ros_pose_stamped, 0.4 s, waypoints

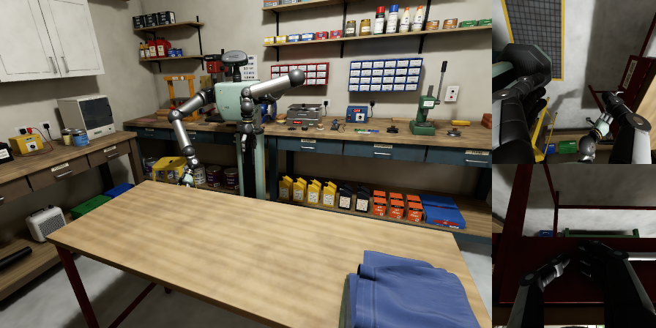R 720 -101 737, 78 1 -63, -7 100 -6, 13, tips 0 -16 145, 23 15 147, 0 15 146, -23 16 147. L 446 237 986, 9 -1 -100, 100 -1 9, 90, tips 0 55 145, 23 -53 147, 0 -53 147, -23 -53 147. Base. Camera 1758 846 1463, -84 -40 -37, -41 91 -5
right_pose: {position: {x: 0.7198, y: -0.1010, z: 0.7373}, orientation: {x: -0.044, y: 0.901, z: -0.015, w: 0.432}}
right_gripper: {position: 0.0127}
right_thumb: {thumb_x: 0.0000, thumb_y: -0.0158, thumb_z: 0.1446}
right_index: {index_x: 0.0230, index_y: 0.0145, index_z: 0.1469}
right_middle: {middle_x: 0.0000, middle_y: 0.0146, middle_z: 0.1462}
right_ring: {ring_x: -0.0230, ring_y: 0.0159, ring_z: 0.1471}
left_pose: {position: {x: 0.4463, y: 0.2368, z: 0.9856}, orientation: {x: 0.710, y: 0.703, z: 0.030, w: 0.033}}
left_gripper: {position: 0.0897}
left_thumb: {thumb_x: 0.0000, thumb_y: 0.0546, thumb_z: 0.1451}
left_index: {index_x: 0.0230, index_y: -0.0528, index_z: 0.1465}
left_middle: {middle_x: 0.0000, middle_y: -0.0528, middle_z: 0.1467}
left_ring: {ring_x: -0.0230, ring_y: -0.0528, ring_z: 0.1465}
base: {forward: 0.0000, left: 0.0000, turn_left: 0.000}

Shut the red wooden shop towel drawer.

right_pose: {position: {x: 0.7329, y: -0.1020, z: 0.7384}, orientation: {x: -0.039, y: 0.899, z: -0.015, w: 0.435}}
right_gripper: {position: 0.0132}
right_thumb: {thumb_x: 0.0000, thumb_y: -0.0162, thumb_z: 0.1448}
right_index: {index_x: 0.0230, index_y: 0.0144, index_z: 0.1470}
right_middle: {middle_x: 0.0000, middle_y: 0.0150, middle_z: 0.1462}
right_ring: {ring_x: -0.0230, ring_y: 0.0193, ring_z: 0.1490}
left_pose: {position: {x: 0.4470, y: 0.2371, z: 0.9855}, orientation: {x: 0.710, y: 0.702, z: 0.029, w: 0.033}}
left_gripper: {position: 0.0902}
left_thumb: {thumb_x: 0.0000, thumb_y: 0.0549, thumb_z: 0.1450}
left_index: {index_x: 0.0230, index_y: -0.0533, index_z: 0.1465}
left_middle: {middle_x: 0.0000, middle_y: -0.0533, middle_z: 0.1467}
left_ring: {ring_x: -0.0230, ring_y: -0.0533, ring_z: 0.1465}
